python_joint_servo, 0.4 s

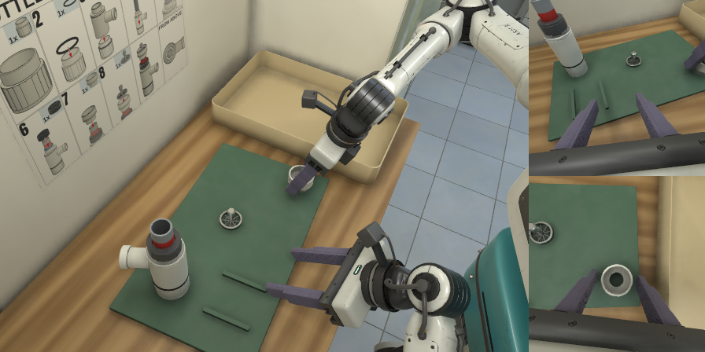R joints 76 74 -93 132 56 -78 -96, 404 -321 41, 32 -12 -94, -36 -93 0, 72. L joints 33 9 -75 124 -7 -94 -124, 402 -79 67, 71 -30 -64, -39 -92 0, 70. Torso joints 389. Base. Camera 423 278 711, 7 -65 -75, -98 -18 7
right.servo_j([1.334, 1.283, -1.624, 2.296, 0.978, -1.360, -1.677])
right.gripper.move(0.072)
left.servo_j([0.572, 0.158, -1.313, 2.155, -0.130, -1.638, -2.156])
left.gripper.move(0.070)
torso.move(0.389)
base.move(0.000, 0.000, 0.000)

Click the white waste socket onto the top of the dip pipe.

right.servo_j([1.322, 1.278, -1.630, 2.285, 0.963, -1.346, -1.677])
right.gripper.move(0.032)
